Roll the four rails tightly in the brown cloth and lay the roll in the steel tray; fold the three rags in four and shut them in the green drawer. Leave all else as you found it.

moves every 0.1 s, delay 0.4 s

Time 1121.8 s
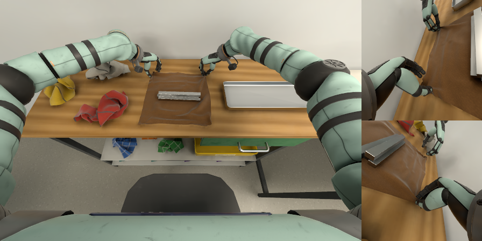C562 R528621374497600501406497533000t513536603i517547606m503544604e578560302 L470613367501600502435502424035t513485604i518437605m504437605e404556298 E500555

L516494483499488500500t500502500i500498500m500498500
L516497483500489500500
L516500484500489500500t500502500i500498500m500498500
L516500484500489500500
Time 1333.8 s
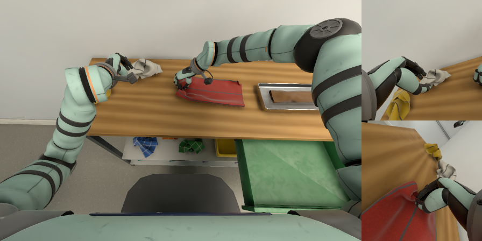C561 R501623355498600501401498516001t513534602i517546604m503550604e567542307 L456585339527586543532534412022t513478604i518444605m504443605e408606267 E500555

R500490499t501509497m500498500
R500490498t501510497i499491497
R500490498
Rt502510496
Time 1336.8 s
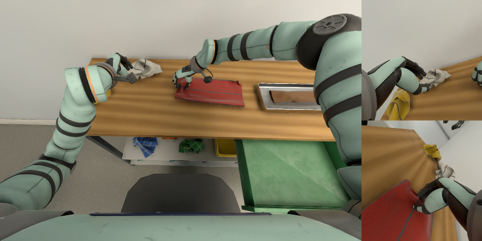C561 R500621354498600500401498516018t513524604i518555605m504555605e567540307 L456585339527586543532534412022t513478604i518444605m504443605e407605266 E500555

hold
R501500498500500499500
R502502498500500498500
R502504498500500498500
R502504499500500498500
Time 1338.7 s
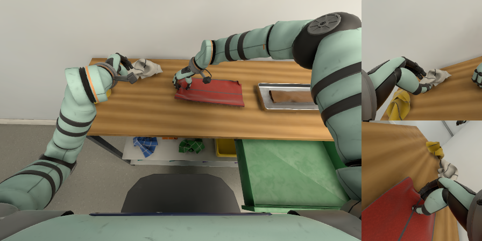C561 R501623355502600500401502516024t513522604i518559605m504558605e564539307 L456585339527586543532534412022t513478604i518444605m504443605e408606267 E500555

Rt500505498i500495499m500496500
hold
Rt500505499
Ri500496499m500498500
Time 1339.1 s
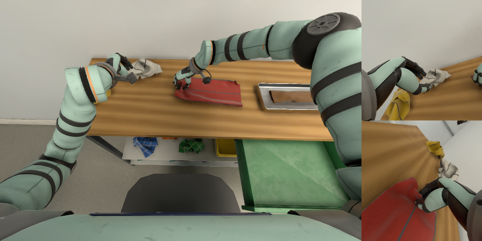C561 R501623355503600500401503516004t514535601i518551603m504553603e564540307 L456585339527586543532534412022t513478604i518444605m504443605e408606267 E500555

R501501499t500506498m500497500
R501498499
R501495498t500507498i499495499
R501492498m500497499
R500490499m500497499
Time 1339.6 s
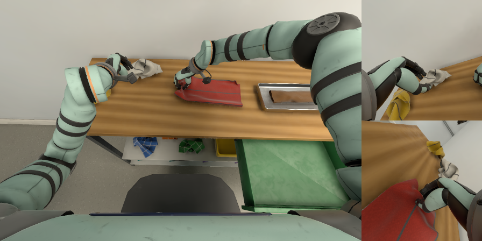C561 R501623355503600500401503516000t514536601i518548603m504550604e564539307 L456585339527586543532534412022t513478604i518444605m504443605e408606267 E500555

R500490498t501508497i500494498m500496499
R500490498i500493498
hold
Rt501509497
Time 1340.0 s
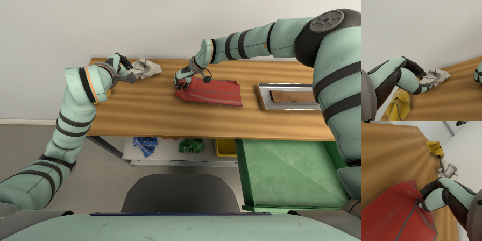C561 R501621354503600500401503516000t514536602i517548604m503549604e564537307 L456585339527586543532534412022t513478604i518444605m504443605e407605266 E500555

hold
Ri500493497m500496498
Rt501510496
R500499499i499492497
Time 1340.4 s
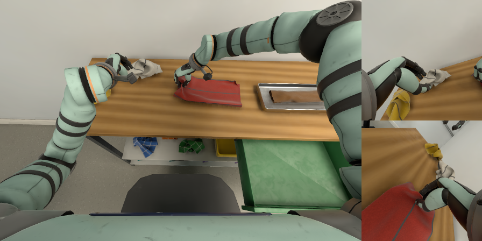C561 R501618354503600500401503516000t514536602i518548604m503548604e565535307 L456585339527586543532534412022t513478604i518444605m504443605e408605266 E500555

R499502499
R498504499
R497504499
R497503498t500508496i500493497m501497499
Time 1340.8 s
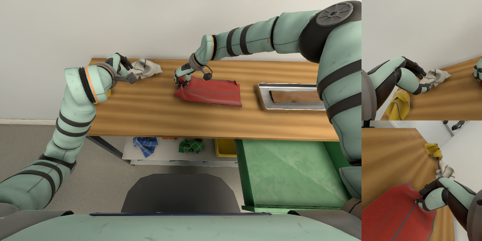C561 R501619354503600500401503516000t514536602i518548604m503547604e565535307 L456585339527586543532534412022t513478604i518444605m504443605e407605266 E500555

Rt500501499i500498499m501501500
Rt499492501i500503500m500505501
Rt499489502i500506501m500506501
Rt499489502i501506501m500506501
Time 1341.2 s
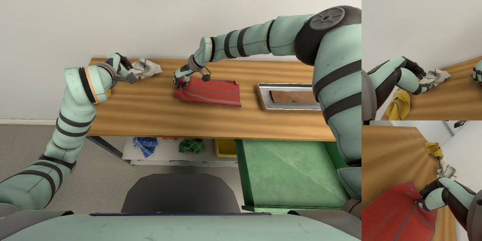C561 R500621354503600500401503516000t514536602i517548604m503547604e564537307 L456585339527586543532534412022t513478604i518444605m504443605e407605266 E500555

Rt500494501
Rt500496500i500503500m500503500 L504501498500501500500t500501500i500499500
Rt500498500i500502500 L511505497500503502500
Rt500496500i500503500m500503500 L516508496500504503500m500499500e509506499
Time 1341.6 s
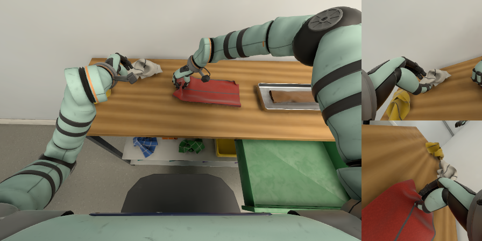C561 R500621354503600500401503516010t513529604i517551605m503552605e563537307 L456585339527586543532534412022t513478604i518444605m504443605e407605266 E500555

L518509496500504503500
Rt500496500i500503500m500503500 L518510496499505503500t500501500i500499500
L517510496499505503500
R500499499t500497500i500504500m500503500 L517509496499504503500t500501500i500499500m500499500
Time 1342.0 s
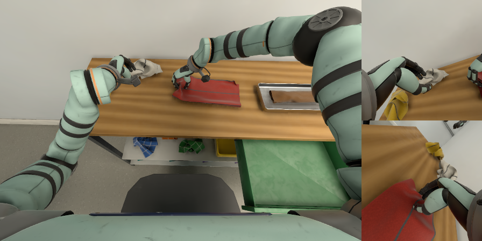C561 R500621354503600500401503516019t513524604i518555605m503555605e563537307 L459587338527587542529535411023t513478604i518443605m504443605e408606266 E500555

L517509496499504503500t500501500
R500497499 L518510496499505503500t500502500i500498500m500498500
R499493500 L520513496499506503500
R498490500 L521515497500506503500t500502500i500498500m500498500
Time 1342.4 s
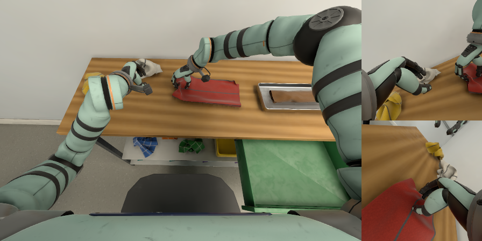C561 R500621354503600500401503516026t513520604i518558605m503559605e563537307 L467592337525588540522535409024t512479604i518442605m504442605e412608266 E500555

R497489500 L522515497500506503500e513507495
R497490501 L522514497500506503500t500502500i500498500m500498500
R498490501 L521515497500505503500
R498490500 L521516497500505503500t500503500i500498500m500498500
